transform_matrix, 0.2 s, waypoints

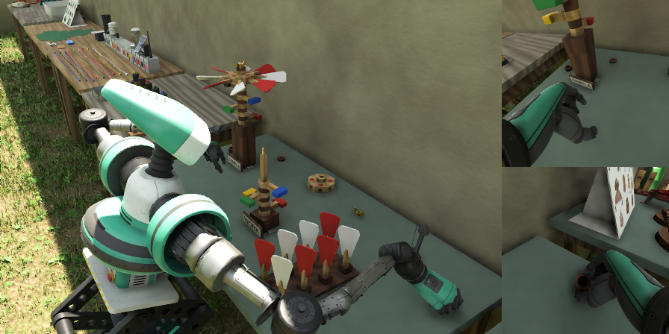R 659 -540 759, 48 9 -87, 19 -98 1, 21, tips 15 21 124, 15 71 125, 6 43 74, -10 40 66, -21 39 60. L 473 327 836, 30 -27 -91, -65 -76 1, 33, tips 15 -14 124, 15 -80 125, 6 -43 74, -10 -40 66, -22 -39 59. Base. Camera -198 -976 1629, 46 75 -48, 84 -54 -3
right matrix: 0.854 0.193 0.482 0.659 0.172 -0.981 0.089 -0.540 0.490 0.007 -0.871 0.759; gripper: 0.021; thumb: 0.015 0.021 0.124; index: 0.015 0.071 0.125; middle: 0.006 0.043 0.074; ring: -0.010 0.040 0.066; little: -0.021 0.039 0.060
left matrix: 0.697 -0.651 0.302 0.473 -0.590 -0.759 -0.274 0.327 0.407 0.013 -0.913 0.836; gripper: 0.033; thumb: 0.015 -0.014 0.124; index: 0.015 -0.080 0.125; middle: 0.006 -0.043 0.074; ring: -0.010 -0.040 0.066; little: -0.022 -0.039 0.059
base: 0.000 0.000 0.000

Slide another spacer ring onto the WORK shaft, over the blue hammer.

right matrix: 0.854 0.193 0.482 0.659 0.172 -0.981 0.089 -0.540 0.490 0.007 -0.872 0.759; gripper: 0.005; thumb: 0.016 0.029 0.123; index: 0.016 0.063 0.124; middle: 0.006 0.043 0.072; ring: -0.010 0.040 0.063; little: -0.021 0.039 0.058
left middle: 0.006 -0.044 0.074; little: -0.021 -0.039 0.059
